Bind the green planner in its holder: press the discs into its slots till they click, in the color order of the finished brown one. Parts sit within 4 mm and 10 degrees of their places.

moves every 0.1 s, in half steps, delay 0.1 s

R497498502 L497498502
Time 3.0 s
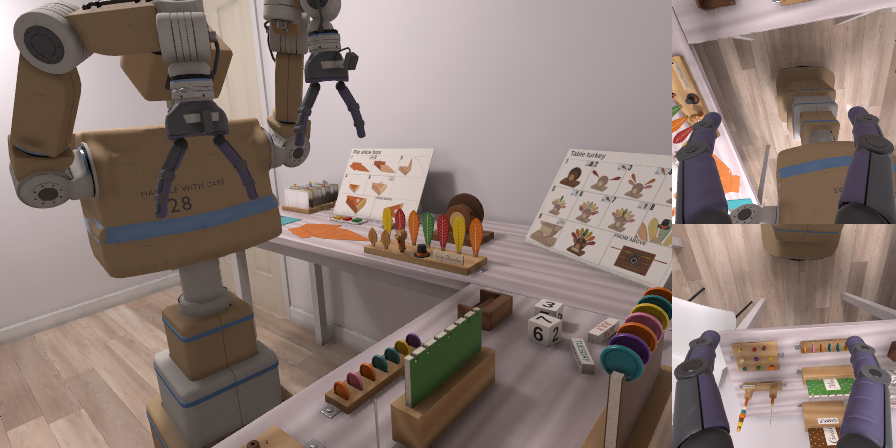C515 R446527419500600500578500562126t500426646i500574647e391461437 L494508466500600500422500438126t500575646i500426647e474452520

B502501500
B506504501
B512509503
B519514505
B525518506
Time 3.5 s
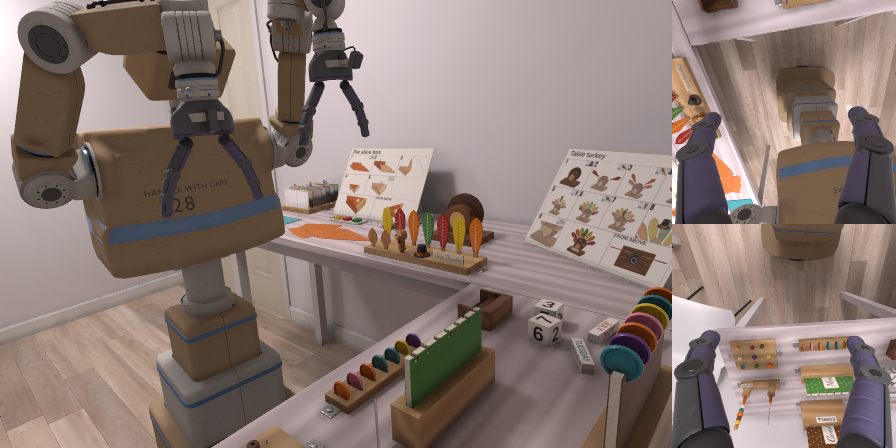C515 R449527418500600500578500562126t500426646i500574647e394461436 L498508466500600500422500438126t500575646i500426647e476452519

B530522507
B534525508
B538528509
B542530510
B544532511
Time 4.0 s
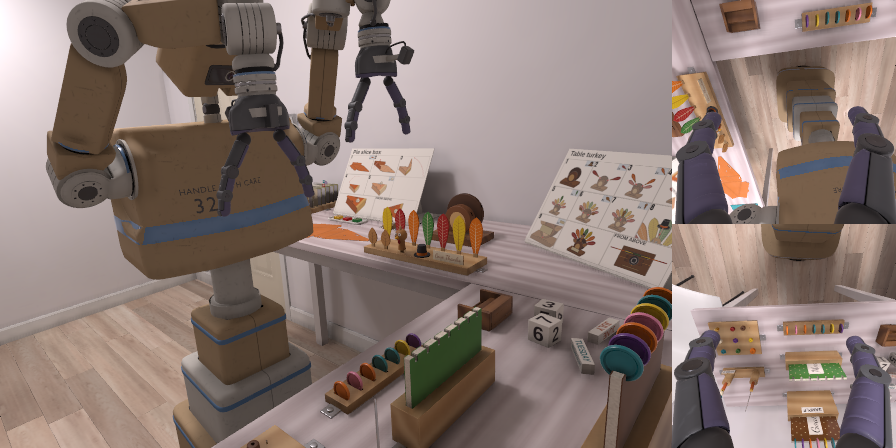C515 R473527414500600500576500565126t500426646i500574647e415461431 L520508463500600500424500435126t500575646i500426647e495452516

B546533511
L498498504 B547534511
B547535511
B545533511
B543531510
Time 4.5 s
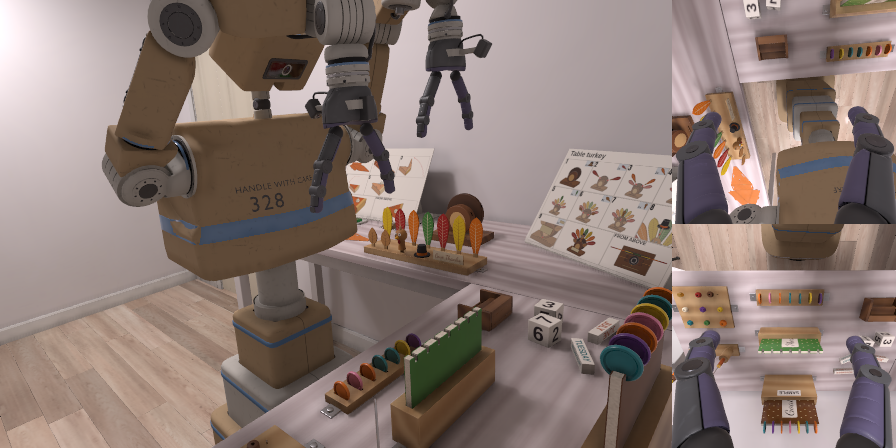C515 R506527409500600500574500568126t500426646i500574647e446461424 L551509460500600500426500432126t500575646i500426647e523452512

B541529510
B535526509
B531523508
B527520506
B522516505
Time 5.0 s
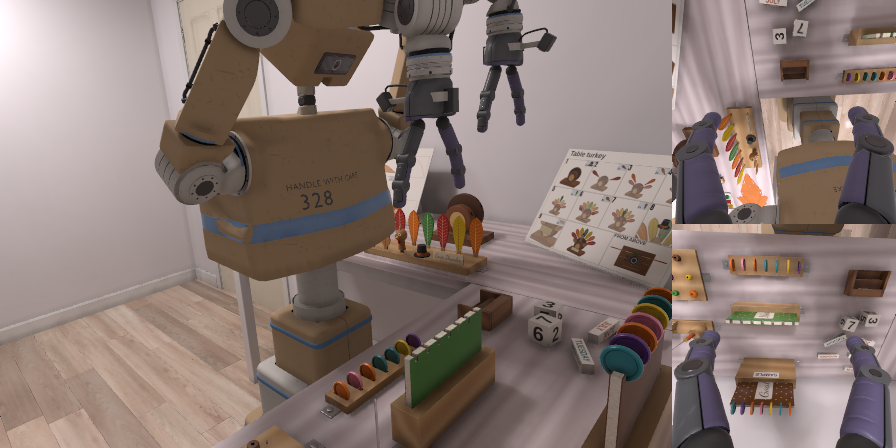C515 R532527407500600500571500570126t500426646i500574647e472460419 L575508459500600500429500430126t500575646i500426647e547452510

B516511503
B509506502
hold
hold
hold
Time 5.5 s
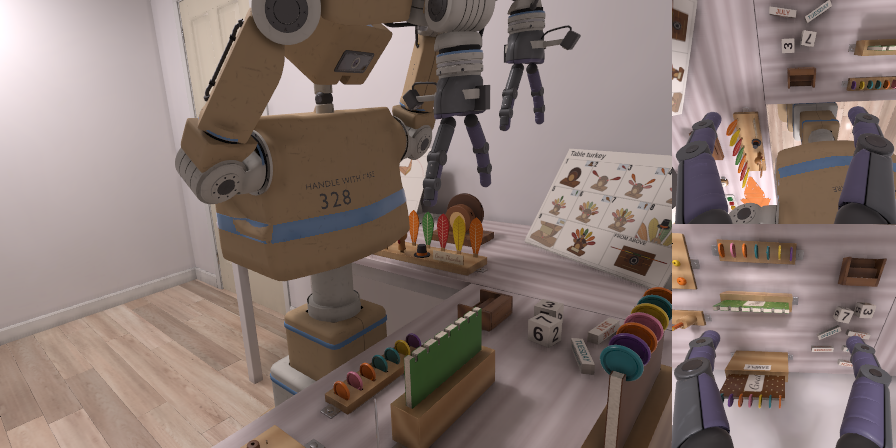C515 R539527406500600500571500571126t500426646i500574647e482460417 L582508458500600500429500429126t500575646i500426647e555452509

hold
hold
hold
hold
R487504502500486500500t500503500i500497500
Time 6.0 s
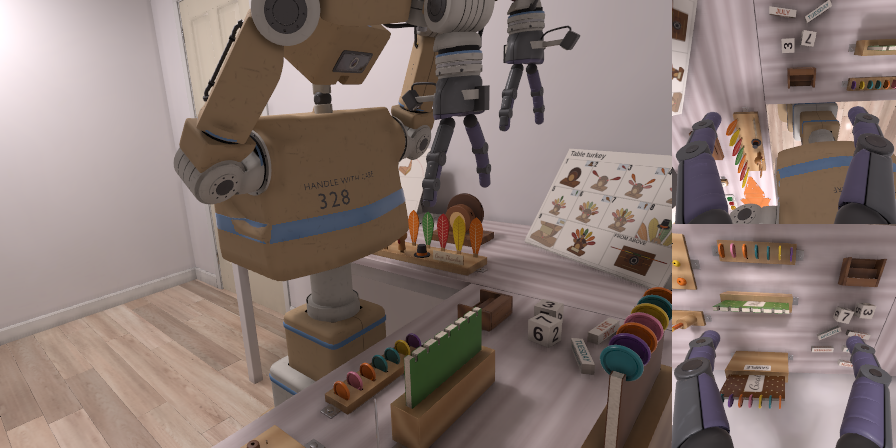C515 R539527406500600500571500571126t500426646i500574647e482461417 L582508458500600500429500429126t500575646i500426647e556452509

R478512503500474500500t500512500i500488500
R465524502500468500500
R457532500500466500500t500510500i500489500
R451534499500466500500t500507499i500490499
R451534502500466500500t500506500i500489500
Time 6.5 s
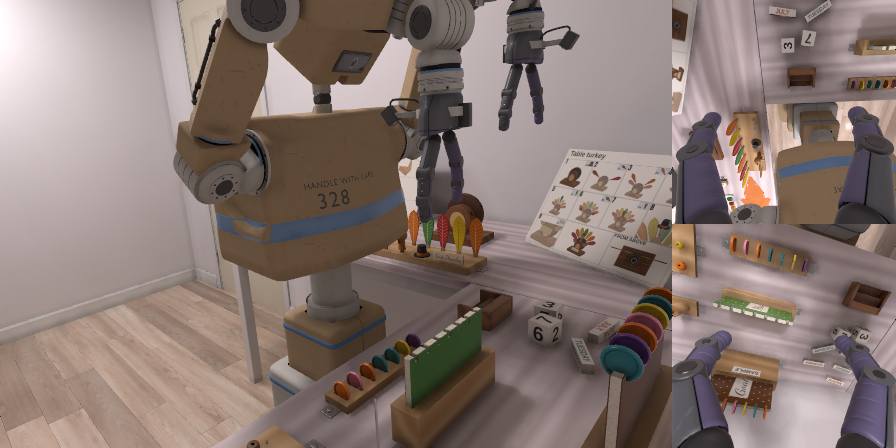C515 R532533406500600500552500586106t500438646i500561647e476460410 L582508458500600500429500429126t500575646i500426647e556452509

R453536502500468500500t500506500i500489500
R456538503500466500500t500506500i500488500
R456538503500466500500t500507500i500489500
R456538503500468500500t500507500i500489500
R455540501500468500500t500508500i500488500
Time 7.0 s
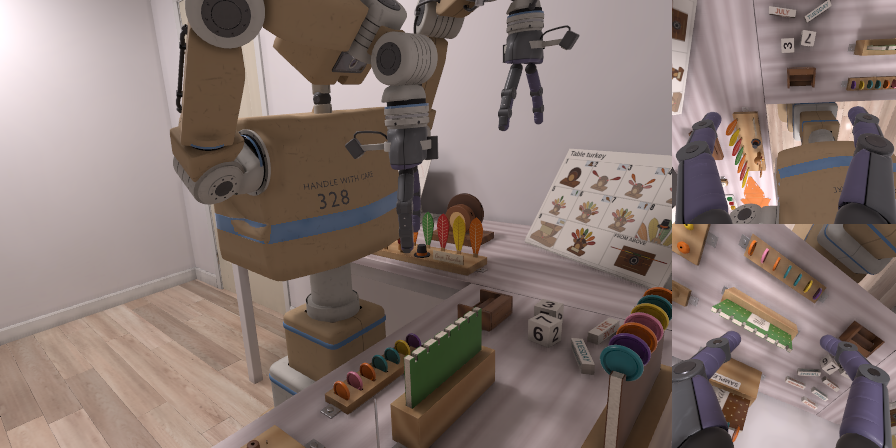C515 R520543406500600499524501597079t500448646i500544647e466461399 L582508458500600500429500429126t500575646i500426647e556452509

R460542501501466502500t500508500i500488500
R462544501501466502500t500508500i500488500e483512478
R463544503500466500500t500508500i500495500
R466546503500468500500t500511500i500495500
R471548503500468500500t500512500
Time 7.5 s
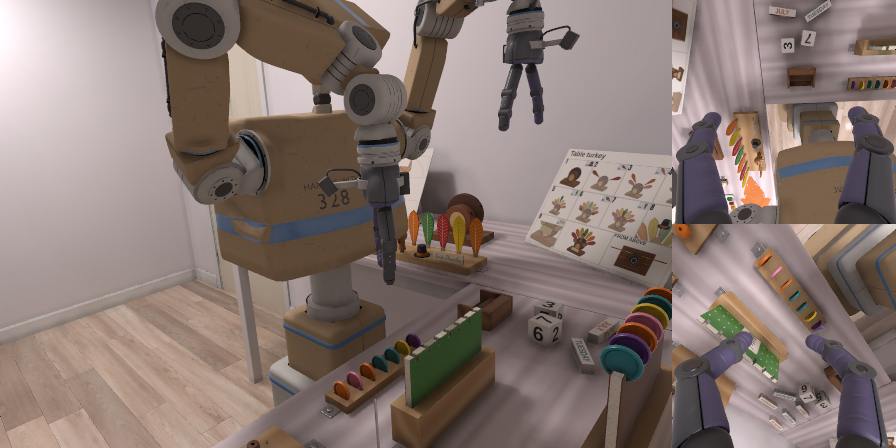C515 R510555406500600500494500600054t500460646i500530647e460465392 L582508458500600500429500429126t500575646i500426647e555452509

R472550502500468500500t500502500i500495499
R475550502500466500500t500508498i500484496
R478552503500466500500t500503499i500495499
R482554502500466500500t500511498i500489497
R484556501500466500500t500501501i500508502e519528485
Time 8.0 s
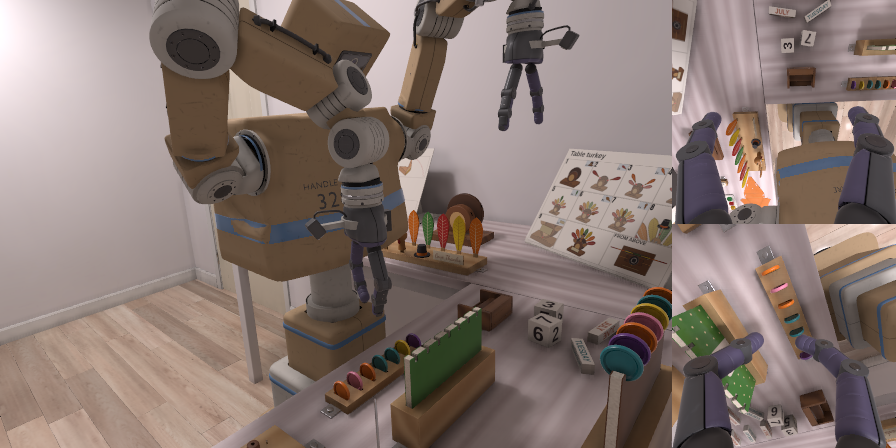C515 R504569406500600500465500593032t500472645i500519645e460471386 L582508458500600500429500429126t500575646i500426647e555452509

R487556502500468500500
R491556504499466498500
R495556503499466498500
R497554502500468500500
R497554502500470500500
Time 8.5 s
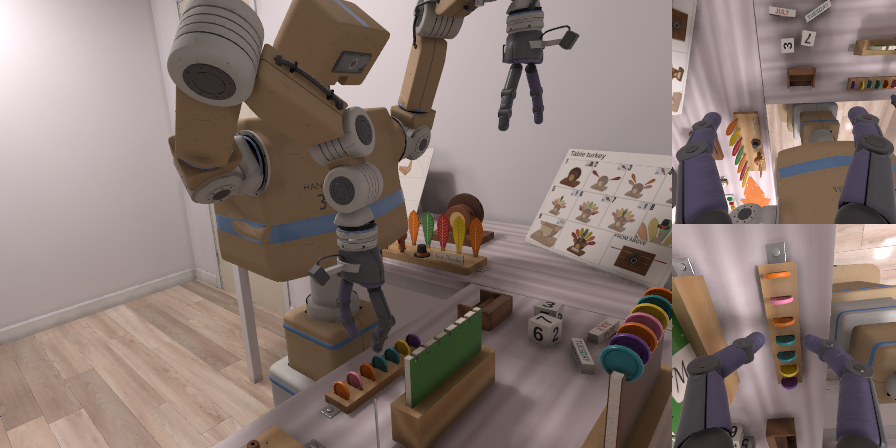C515 R502584406500600500438500579038t500472646i500527647e466479382 L582508458500600500429500429126t500575646i500426647e555452509

R498550501499480498500e520554479
R498544501499492498500e515552480
R498532501
R498520501
hold
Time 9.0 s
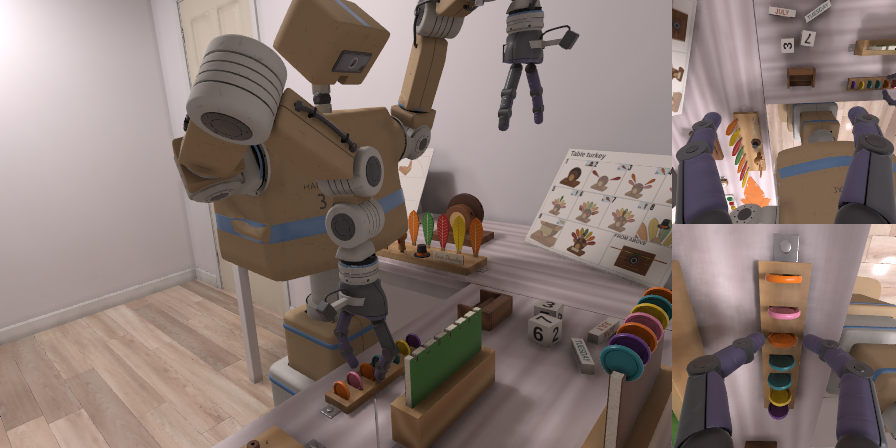C515 R502596406500600500429500571038t500472646i500527647e471490378 L582508458500600500429500429126t500575646i500426647e555452509

hold
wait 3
R499496503
R499494506
hold
hold
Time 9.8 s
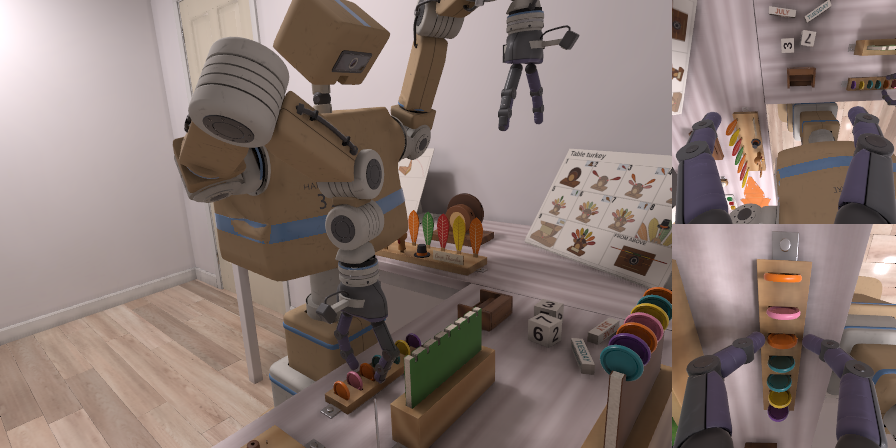C515 R502596406500600500429500571038t500472646i500527647e472491378 L582508458500600500429500429126t500575646i500426647e555452509

R500498500
Rt500505500i500495500
hold
R501500502t500505500i500495500
Ri500495500
Rt500499500i500495500
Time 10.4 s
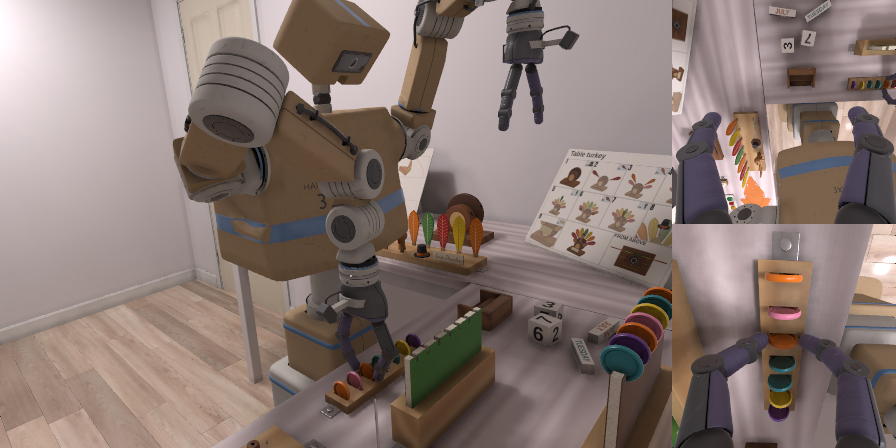C515 R502596406500600500430500571030t500476646i500523647e472491378 L582508458500600500429500429126t500575646i500426647e555452509

Rt500503499i500496499
Rt500507498i500492497
hold
R498494501t500507498
R498478501i500492498
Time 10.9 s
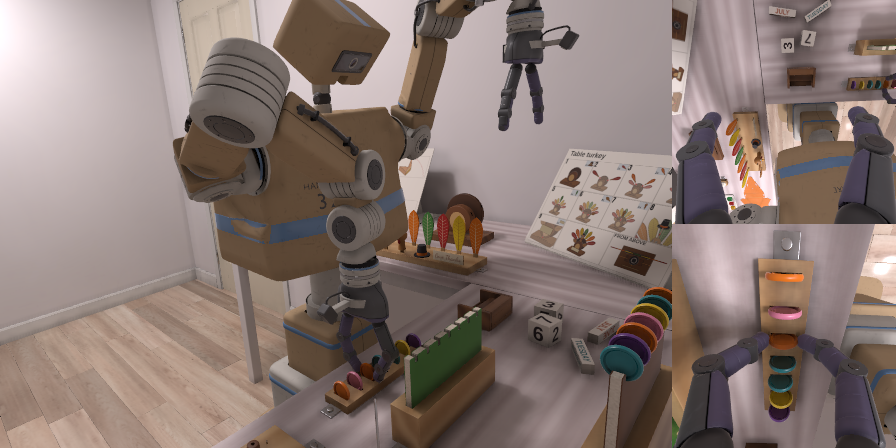C515 R502597406500600500430500571027t500477646i500521646e472491378 L582508458500600500429500429126t500575646i500426647e555452509

R499458503
R503428505
R509408506
R521400510e478434532
R536404514
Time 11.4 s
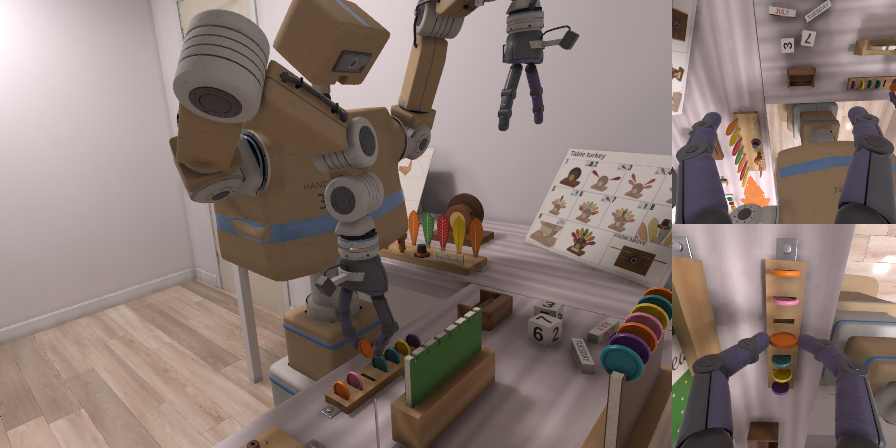C515 R503584406501600500429501571027t500478646i500521647e467482380 L582508458500600500429500429126t500575646i500426647e555452509

R557416520
R573432519
R587448514
R593462505
R598476492
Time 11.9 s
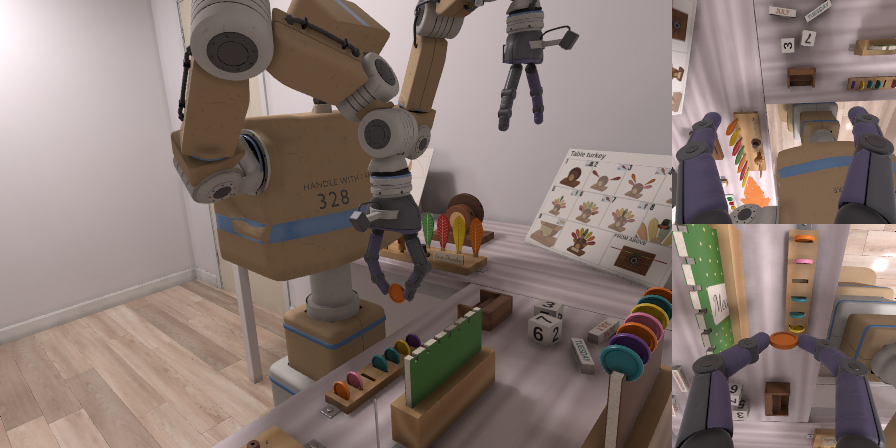C515 R518564410500600500430500571027t500478646i500521647e471471390 L582508458500600500429500429126t500575646i500426647e555452509

R595488480
R582502472
R561512469
R537518476
R516518484
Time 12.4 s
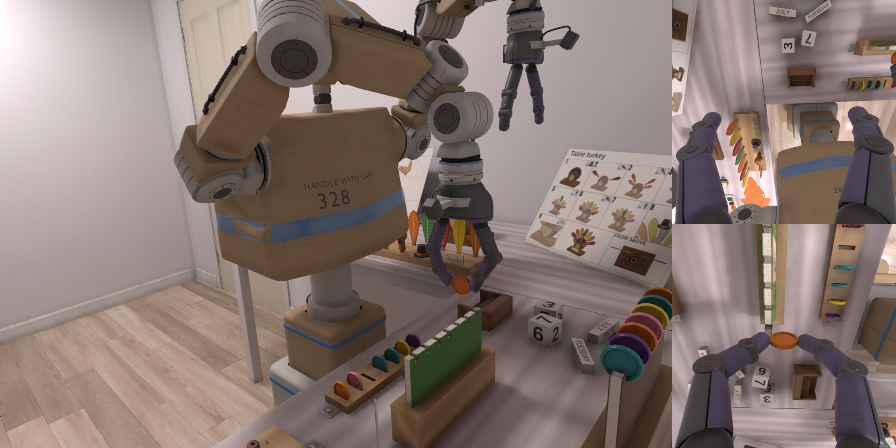C515 R540563405499600501430499571027t500478646i500521647e486475400 L582508458500600500429500429126t500575646i500426647e555452509

R503510493
R499502498
hold
hold
hold
hold
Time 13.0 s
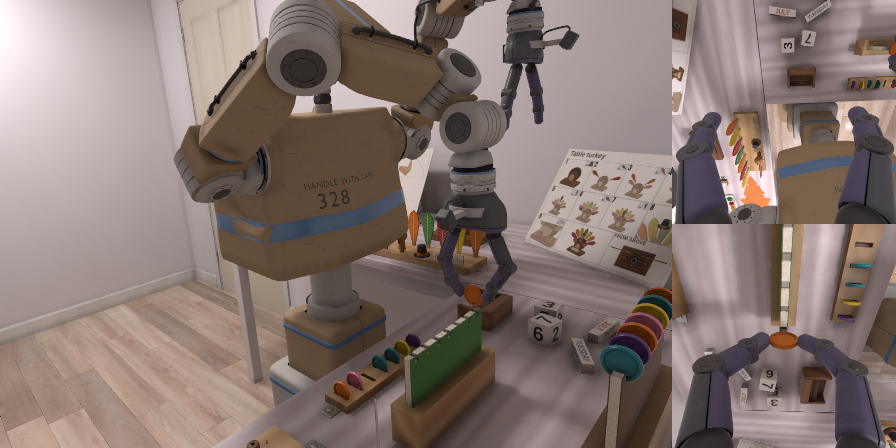C515 R543565402500600500430500571027t500478646i500521647e489477400 L582508458500600500429500429126t500575646i500426647e555452509

R496498501
hold
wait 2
R498504501e506500506
R498510501
R498514501
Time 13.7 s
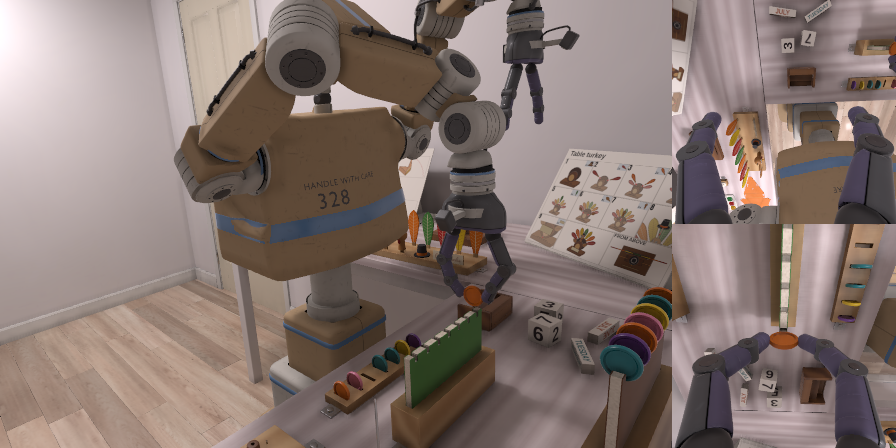C515 R543566402500600500430500571027t500478646i500521647e488477400 L582508458500600500429500429126t500575646i500426647e556452509

R498514501
R498512501
R498508501
hold
hold
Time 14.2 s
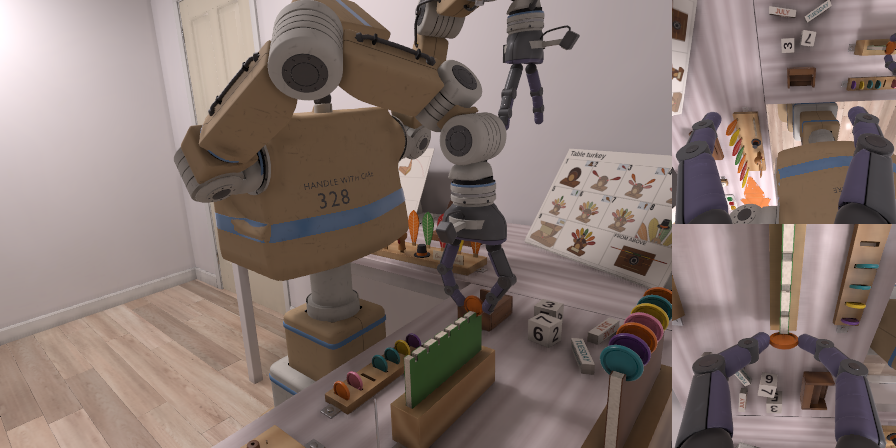C515 R543569402500600500430500571027t500478646i500521647e489479399 L582508458500600500429500429126t500575646i500426647e556451509

hold
Rt500503500i500496499
Rt500501500i500499500
Rt500498500i500502500
Rt500496500i500504500
Rt500489500i500511500
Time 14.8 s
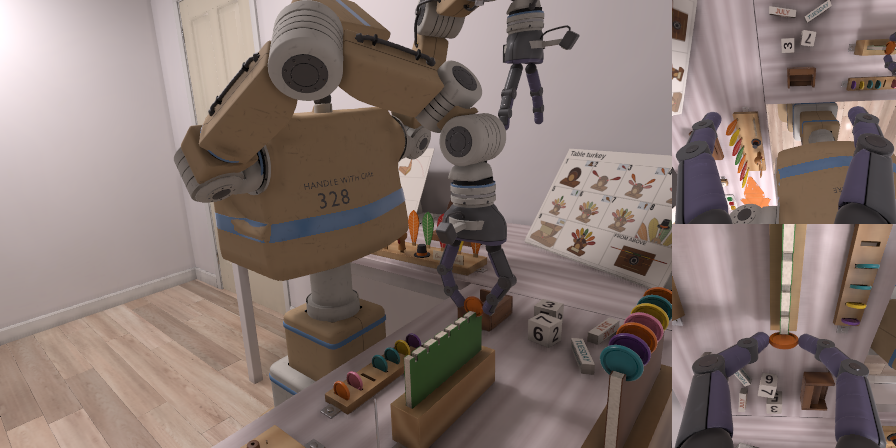C515 R543570402500600500430500571030t500476646i500523647e489479399 L582508458500600500429500429126t500575646i500426647e556451509

hold
Rt500494500
Ri500503500
hold
hold
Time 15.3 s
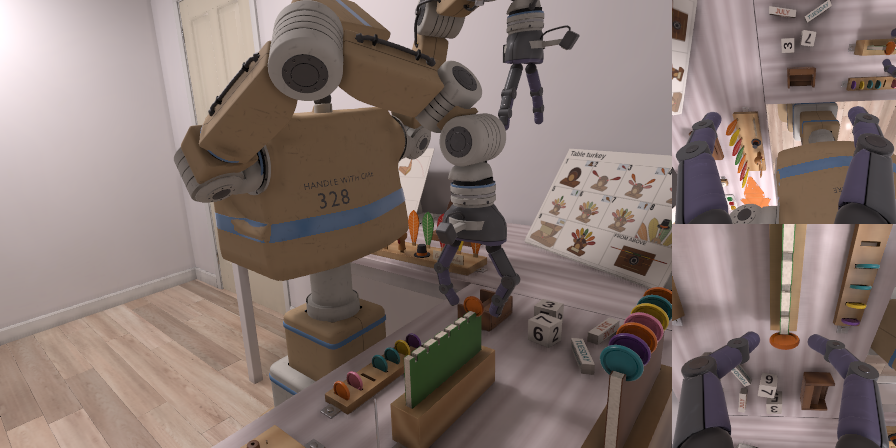C515 R543570402500600500430500571049t500467646i500533647e489479399 L582508458500600500429500429126t500575646i500426647e556451509

R497510502
R497534502
R497558502
R498574501
R498572501
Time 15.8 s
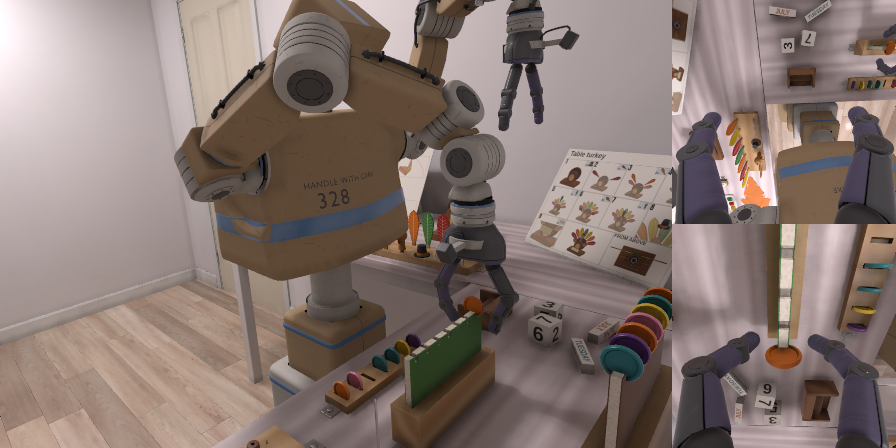C515 R543578402500600500429500571049t500467646i500533647e491483398 L582508458500600500429500429126t500575646i500426647e556451509

R499558503
R497544502
R496530501
R496524501500500500500
R494520502
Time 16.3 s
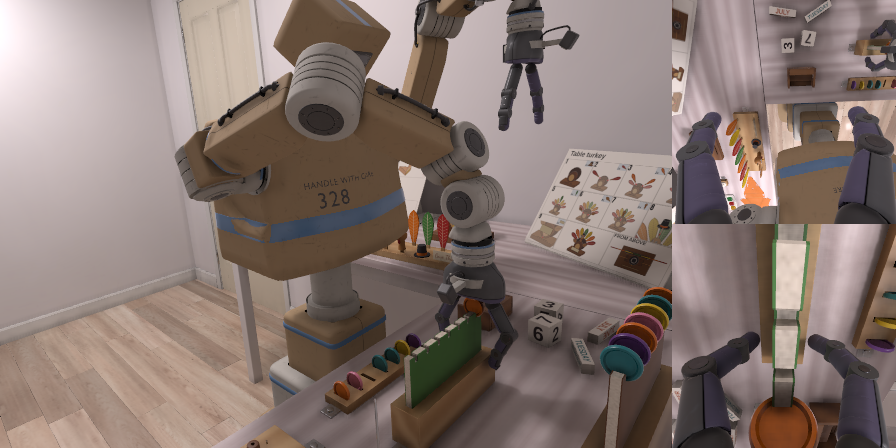C515 R543591402500600500430500571049t500467646i500533647e494492395 L582508458500600500429500429126t500575646i500426647e556451509

R494522502
hold
R496508501
R498482501
R498448501
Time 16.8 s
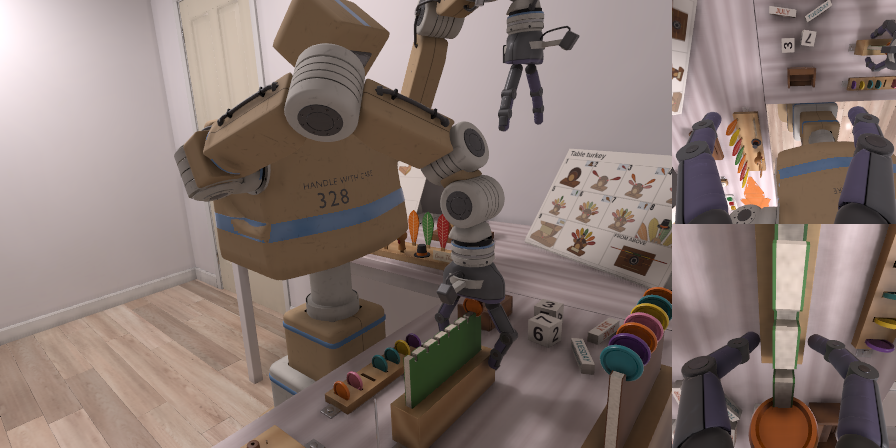C515 R543591402500600500430500571049t500467646i500533647e495492395 L582509458500600500429500429126t500575646i500426647e556452508

R499412503
R497404502
R498420504e485452520
R498448501
R498476501
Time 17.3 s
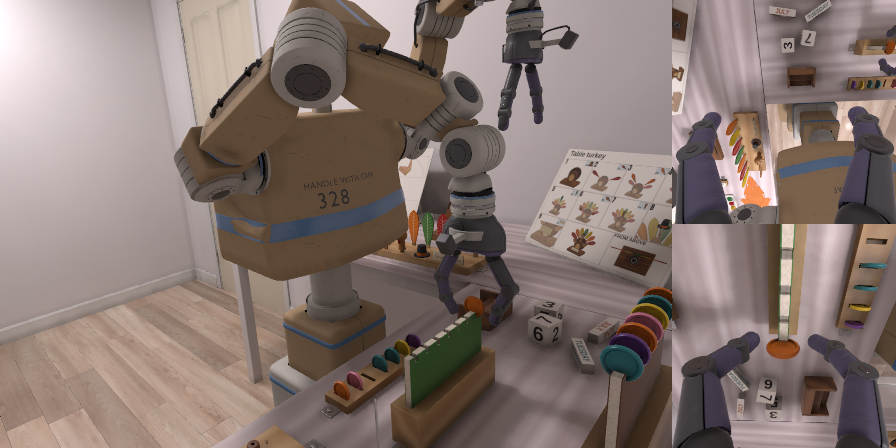C515 R543572402500600500430500571049t500467646i500533647e490481398 L582508458500600500429500429126t500575646i500426647e556451509

hold
R497498502
hold
Rt500505500i500495500
hold
Rt500505500i500494500
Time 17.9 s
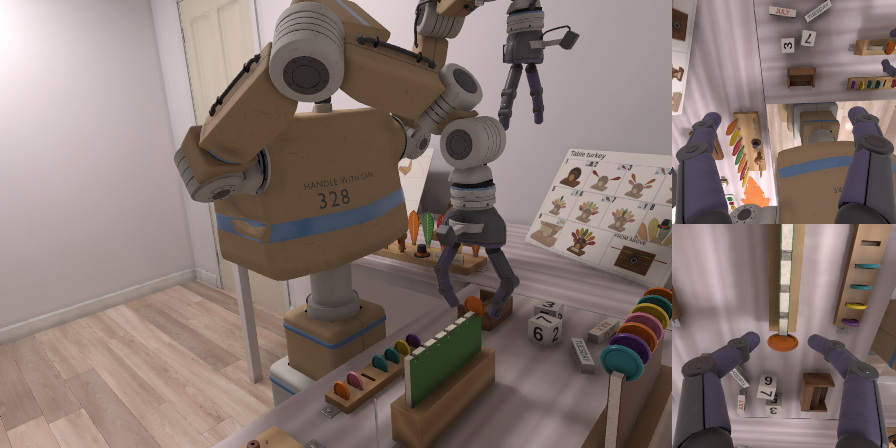C515 R543570402500600500430500571048t500468646i500532647e490479399 L582508458500600500429500429126t500575646i500426647e556451509

R498498501t500505500i500494500
Rt500506500i500494500
Rt500505500i500494500
Rt500505500i500494500
Rt500506500i500494500
